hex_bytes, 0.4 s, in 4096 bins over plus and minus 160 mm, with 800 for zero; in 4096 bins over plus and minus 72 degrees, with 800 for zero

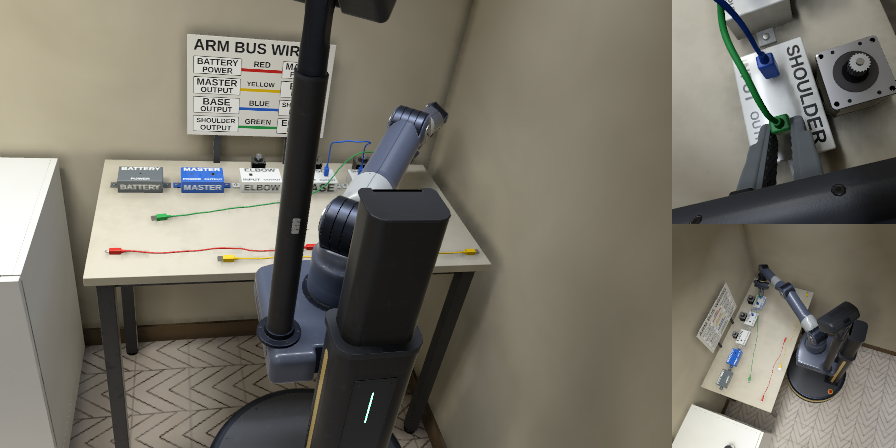R 271 844 1577, -56 82 -13, -22 0 98, 15. Base. Camera 911, 8 56 82, 99 -15 0

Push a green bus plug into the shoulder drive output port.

7BA7F8867800800800FFF800800800
